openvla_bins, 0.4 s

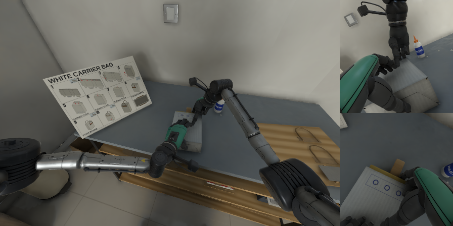R 115 24 642, -37 85 37, 13 -35 93, 71, tips 15 -12 123, 15 104 124, 6 44 74, -9 40 66, -21 39 59. L 78 101 565, 43 24 87, -18 97 -18, 85, tips 15 3 125, 21 -97 125, 4 -97 125, -13 -97 122, -28 -97 106. Base. Head 0 34. Camera 526, 0 -73 -68

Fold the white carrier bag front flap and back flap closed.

128 128 128 128 128 128 144 128 130 129 128 128 128 128 128 128 128 128 128 128 128 128 128 128 128 128 128 128 188 128 130 128 128 128 128 128 128 128 128 128 128 128 128 128 128 128 128 128 128
